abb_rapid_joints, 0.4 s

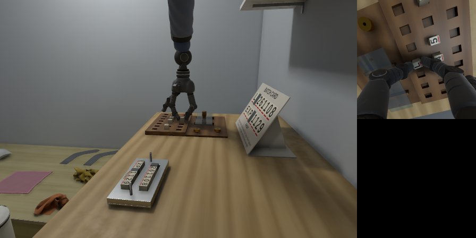R joints 90 64 -121 81 -59 4 38, 716 -672 848, 0 1 -100, 34 94 1, 63, tips 0 -18 177, 15 18 179, -15 118 160. Torso joints 837. Base. Camera -298 -848 1122, 94 18 -27, 19 -98 -1
MoveAbsJ [89.9,64.0,-120.5,81.1,-59.5,4.5,38.1], vmax, fine, tool0;
g_MoveTo 63.1;
Set_thumb [0.0,-17.6,177.4];
Set_index [15.2,17.8,179.3];
Set_middle [-15.2,118.3,160.3];
Set_torso [837.1];
Set_base [0.0,0.0,0.0];

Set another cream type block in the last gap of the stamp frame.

MoveAbsJ [90.2,64.2,-120.5,81.4,-59.8,4.4,38.1], vmax, fine, tool0;
g_MoveTo 48.3;
Set_thumb [0.0,-13.2,174.9];
Set_index [15.2,10.4,176.7];
Set_middle [-15.2,118.5,160.1];
Set_base [-0.1,0.0,0.0];
